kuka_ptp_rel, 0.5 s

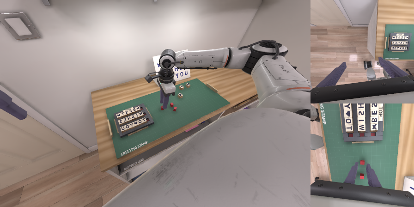R joints 89 64 -96 108 -93 84 -26, 433 -316 52, 0 0 -100, 94 -33 0, 32. L joints 124 41 -98 94 -63 102 -125, 440 199 297, 0 0 -100, 0 -100 0, 128. Torso joints 324. Base. Camera 135 -46 492, 55 -39 -74, -58 -82 0

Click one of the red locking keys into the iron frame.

R: PTP_REL {A1 -1.72, A2 -0.39, A3 -0.66, A4 -0.40, A5 -1.39, A6 -1.83, A7 -0.08}
R: GRIP(9.2)
